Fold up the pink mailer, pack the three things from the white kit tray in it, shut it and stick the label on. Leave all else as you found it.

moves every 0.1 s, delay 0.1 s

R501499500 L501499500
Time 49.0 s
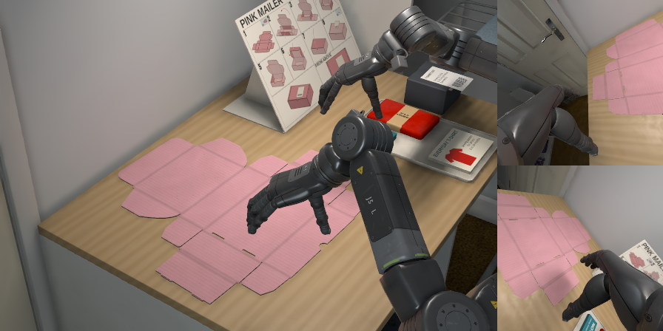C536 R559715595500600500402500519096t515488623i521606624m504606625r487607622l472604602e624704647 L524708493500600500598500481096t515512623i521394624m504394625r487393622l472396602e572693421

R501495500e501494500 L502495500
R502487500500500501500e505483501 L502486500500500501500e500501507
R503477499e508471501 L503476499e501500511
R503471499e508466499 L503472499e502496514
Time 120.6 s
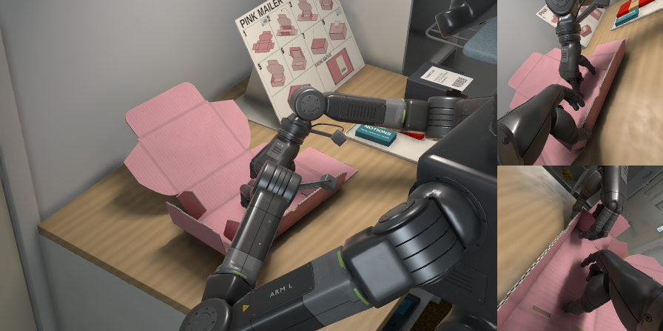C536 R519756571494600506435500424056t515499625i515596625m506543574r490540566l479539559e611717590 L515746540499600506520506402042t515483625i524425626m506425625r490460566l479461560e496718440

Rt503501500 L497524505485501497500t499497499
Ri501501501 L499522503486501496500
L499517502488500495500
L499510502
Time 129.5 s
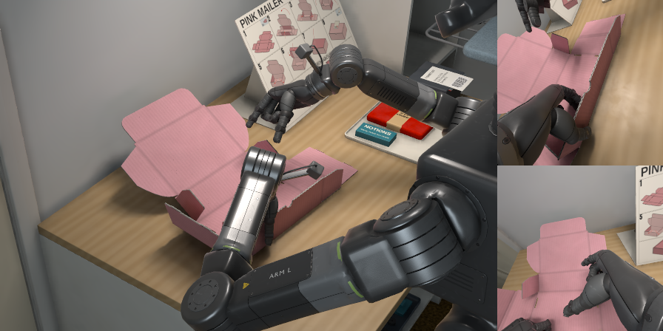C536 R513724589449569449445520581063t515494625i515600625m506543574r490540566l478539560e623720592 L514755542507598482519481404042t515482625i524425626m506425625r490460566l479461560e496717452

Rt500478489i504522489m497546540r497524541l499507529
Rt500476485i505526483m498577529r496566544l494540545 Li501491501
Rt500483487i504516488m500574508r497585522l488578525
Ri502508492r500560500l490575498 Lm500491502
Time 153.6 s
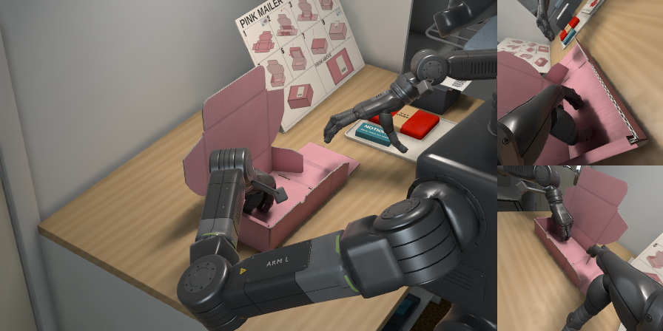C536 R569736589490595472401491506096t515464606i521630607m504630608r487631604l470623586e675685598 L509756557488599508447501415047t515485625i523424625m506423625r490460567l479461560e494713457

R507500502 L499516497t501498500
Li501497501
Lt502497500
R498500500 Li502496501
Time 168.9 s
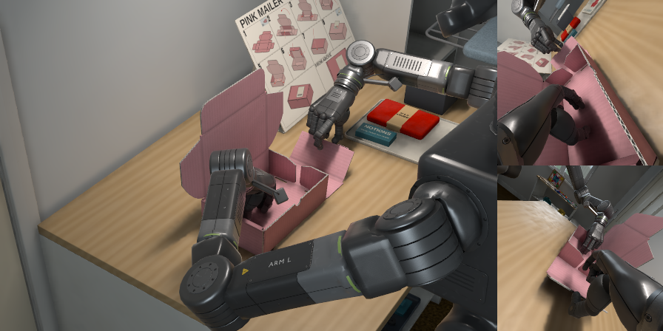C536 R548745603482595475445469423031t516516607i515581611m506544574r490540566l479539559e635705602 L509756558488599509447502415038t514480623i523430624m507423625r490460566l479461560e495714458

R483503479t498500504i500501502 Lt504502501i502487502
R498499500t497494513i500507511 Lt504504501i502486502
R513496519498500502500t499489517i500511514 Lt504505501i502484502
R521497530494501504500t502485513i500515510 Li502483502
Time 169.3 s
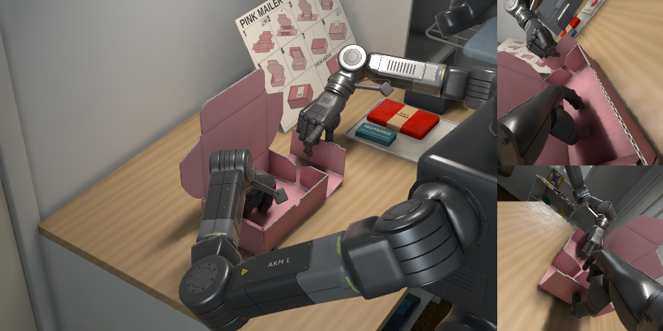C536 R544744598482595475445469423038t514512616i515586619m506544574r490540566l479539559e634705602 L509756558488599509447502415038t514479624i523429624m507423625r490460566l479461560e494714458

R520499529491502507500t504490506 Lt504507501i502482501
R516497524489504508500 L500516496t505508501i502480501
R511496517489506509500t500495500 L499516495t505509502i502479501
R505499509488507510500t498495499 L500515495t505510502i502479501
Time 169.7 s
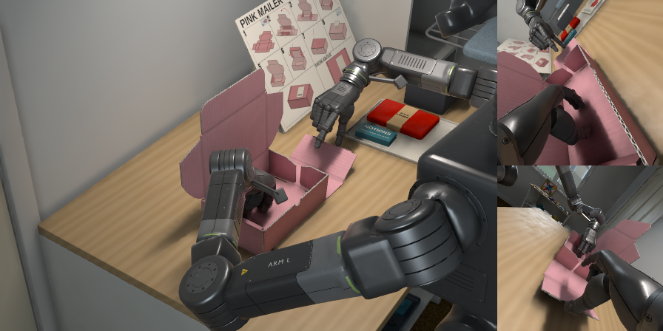C536 R551742607474590466445457428056t517500625i515598625m506544574r490540566l479539559e637706601 L509756558488599509447501415039t514479624i523428624m507423625r490460566l479461560e494714458

R501505503489508510500 Lt505511502i502480501
R496510498489508510500 Lt505512501i502484500
R495511496490507509500t499499500 Lt505513501i501488500
R496508497493505506500 Lt505514501i501489500
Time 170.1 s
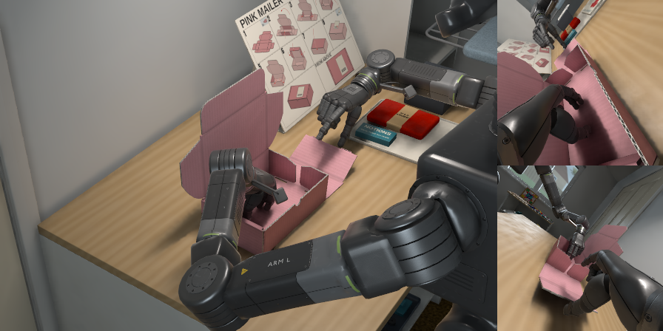C536 R552743609458579456446439442061t516495624i515598625m506544574r490540566l479539559e640711599 L509756558488599509447502415044t515479624i524418626m507423625r490460566l479461560e494714458

R498503499e501502499 L499516495t506514501i501497500
R498500499 Lt506514500i501501500
Lt506515500i500503500
Lt506515500i500505500
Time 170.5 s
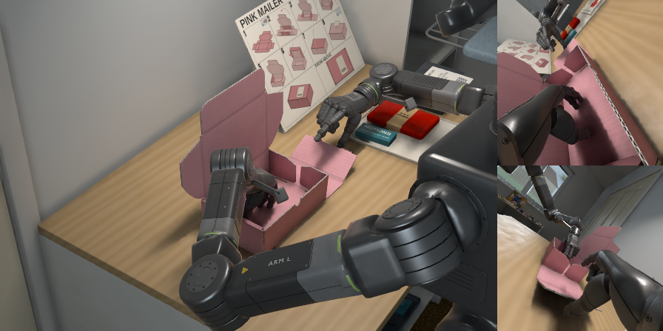C536 R551745608452574453447433449061t515495624i515598625m506544574r490540566l479539559e641714597 L509756558488599509447501415050t514481624i525411626m507423625r490460566l479461560e494714458

Li500507500
Lt506512501i500509500
R499500498 Li500511500
Lt504506501i499512500
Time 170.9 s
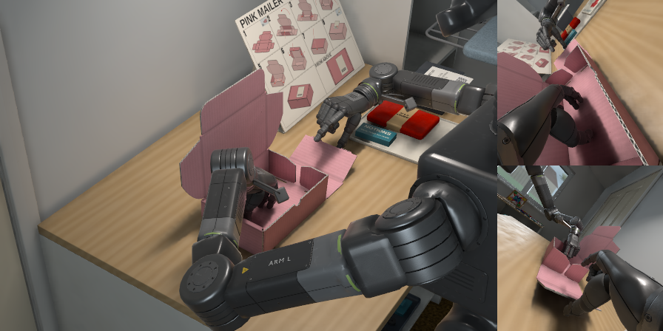C536 R551745608452574453447433448061t515495624i515598625m506544574r490540566l479539559e641713597 L509756558488599509447501415057t516489624i524413625m507423625r490460566l479461560e495714458

Lt504502501i499512500
Lt503499501i499512500
Lt503497500i499512499
Lt502495500i499513499
Ri501501500m500500501 Lt502493500i499514499
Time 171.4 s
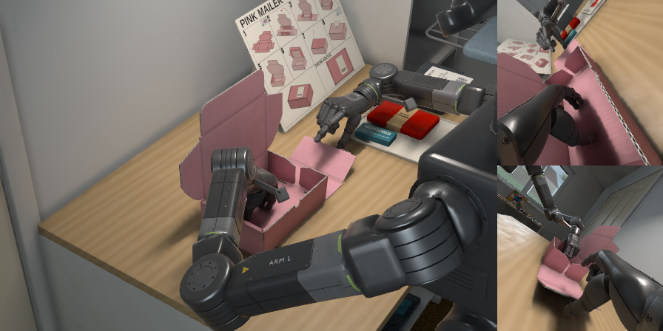C536 R551745608452574453447433448061t515495624i515598625m506544574r490540566l479539559e641714597 L509756558488599509447501415059t517494625i524417626m507423625r490460566l479461560e495714458

Rt500498500i503503501m499501514 Lt502491500i500513499
Rt500496499i506505500m499514535 Lt501490500i500514499
Rt500494499i507506500m500545547 Lt501488500
Ri506504499m501554534 Lt501487499i499514499
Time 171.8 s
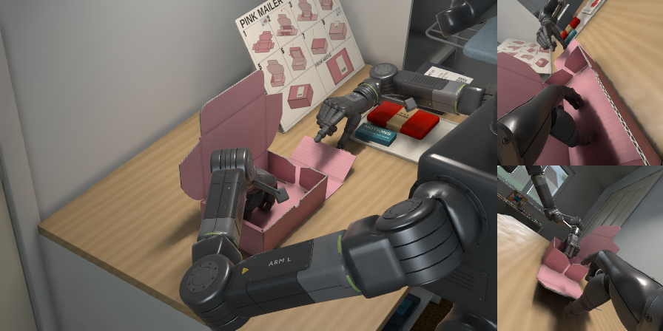C536 R550745608452574453447433448069t515492624i519603625m505549600r490540566l479539559e641714597 L509756558488599509447501415056t517492625i524420625m507423625r490460566l479461560e494714458

Rt500497499m501547514 Lt501486499
Rm501525502 Lt500484499
Lt501485499i499514498
Lt501486499
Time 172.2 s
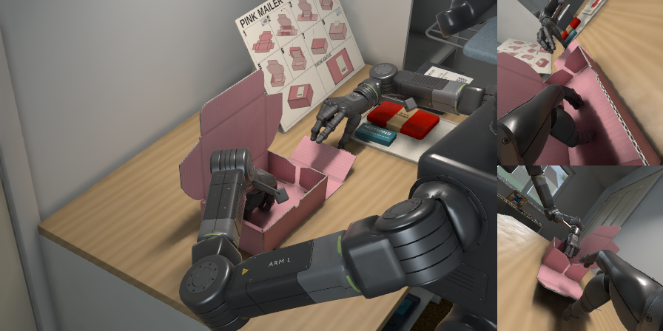C536 R550745608452574453447433448096t515488623i524603625m506603625r490540566l479539559e641714597 L509756558489599509447502415051t516488624i524421626m507423625r490460566l479461560e495714458

Lt501487499
Li500506499
R496501496t500507502i500496501m500496500 Lt501493500i501503500
R490503486499500501500m500495500 Lt501495500i501501501
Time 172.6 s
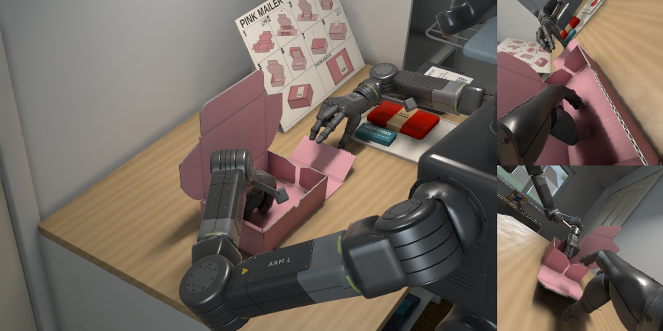C536 R550745608452574453447433448096t515488623i524603625m506606626r490540566l479539559e641714597 L509756557488599508447501415039t515480624i523430624m507423625r490460566l479461560e494714458

R484505477498500502500i500497500 Li501500501
R481504473497501503500t500502500i500502499m500496500 Lt500496500i501498501
R482499475497501503500t500499500 Lt500497500i501497501
R486488481t500499500 Lt500498500i501495501
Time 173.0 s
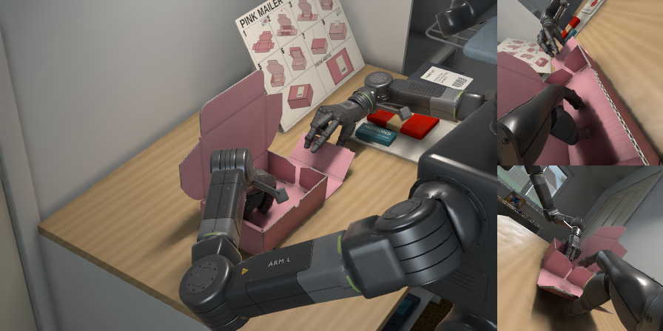C536 R546746600450572452448431450089t515494625i523595627m506601626r490540566l479539559e641717595 L509756557488599508447501415039t516480624i523430625m507423625r490460566l479461560e494714458

R489479486500500500500t500504501i500507498r500500499e504494504 Lt500499500i501494501
R489475487t501510502i500505499m500498500r500500498l500500499 Lt499500501i501492502
R488476486501500499500t501512502i500503499m500497500r500500497l500500498 Li501491502
R485478483502500498500i500502499m500498500r500500497l501500497 Lt499501501i501490502
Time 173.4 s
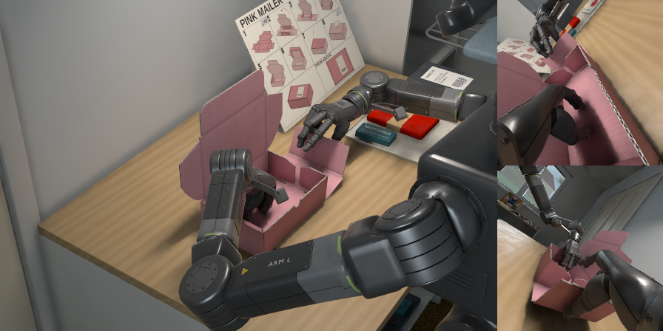C536 R541738593449571452448430451091t514492624i523599627m506598626r490540565l478539559e642715596 L509756557488599508447501415039t516480624i523430625m507423625r490460566l479461560e494714458

R483481480502500497500t501509502l501501498 Lt499502501i501488502
R481485478502500497500t501499500i501503499m500502500r500500502l500500502 Lt499503500i502486501
R480489477503500496500t501497499i501499499r500500502l500500502 Lt499504500i502485501
R479494476504500495500t501497499r500500502e489492505 Lt499506501i502484501
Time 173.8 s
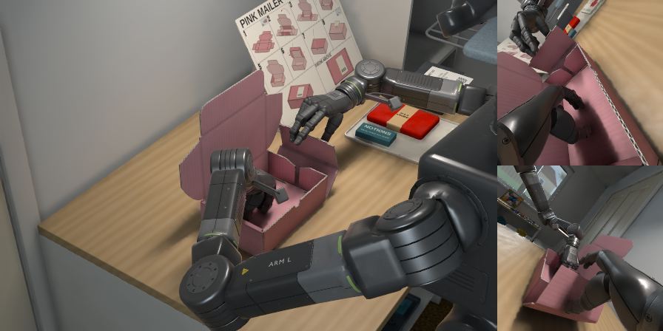C536 R536731586452575455445434448088t514496625i524601626m506598626r490540564l479539558e640713598 L509756557488599508447501415038t515479624i523429625m507423625r490460566l479461560e494714457

R479497476505500494500r500500501l500500501 Lt499507501i502483501
R479501476506500494500t502500500r500500501 Lt499508501i502482501
R486503485505500494500 Lt499509501i502484501
R504503508 Lt499510501i502484501
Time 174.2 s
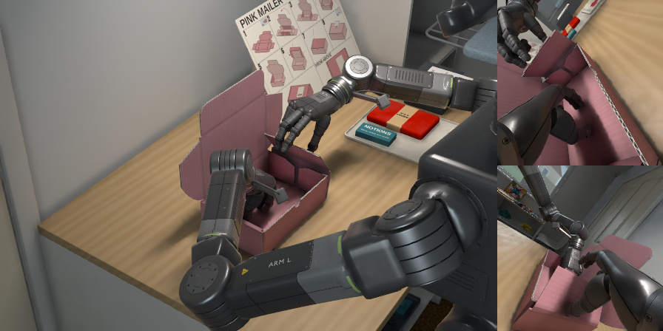C536 R529729578458582460441442444089t514495624i524598625m506598626r490540566l478539559e636710599 L509756557488599509447501415040t515479624i523425625m507423625r490460566l479461560e494714457

R520501530t501505500i500494500m500496500 Lt499511501
R525498535t500506500i500493500 Lt498512501
R522496529t500501500m500495499 Lt498513501
R517495524t500503501m500499500e512492504
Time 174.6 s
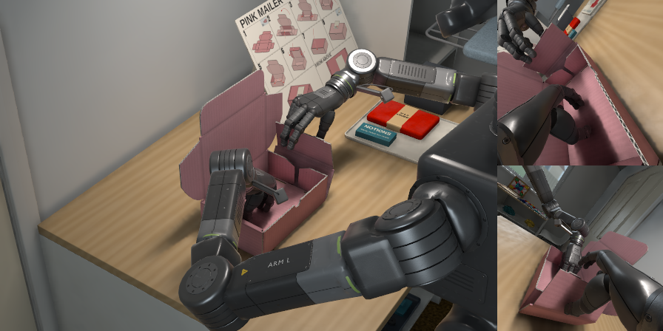C536 R536729586460584462439445442080t515499624i524592625m506595625r490540566l478539559e641708600 L509756557489599509447502415043t515480624i524422625m507423625r490460566l479461560e494714457

R515496522t500511501i499494501m500496500r500500499l501500499e510491504 Lt498513500
R514496521t500514501m500496500r500500497l501500498 Lt498514500i502488500
R515496521501500499500t500498499i500498500m500499500r500500501l500500501
R516498522502500498500t500498499i500497500m500496500l500500501 Lt500510500i501492500
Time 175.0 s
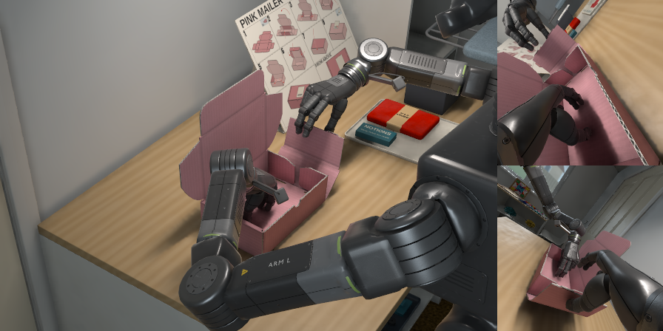C536 R541727594460584462439445442067t515507625i523587626m506591625r490540565l479539558e644705602 L509756558489599509447502415050t514485624i524418625m507423625r490460566l479461560e494714457

R517499524502500498500t500501499m500495500r500500502
R517500525502500498500t500504500 Lt501506501i501496501
R517501524502500497500t500507500i500496500m500493500 Lt502503501i501497501
R515503521502500497500m500495500 Lt502501501i500498501
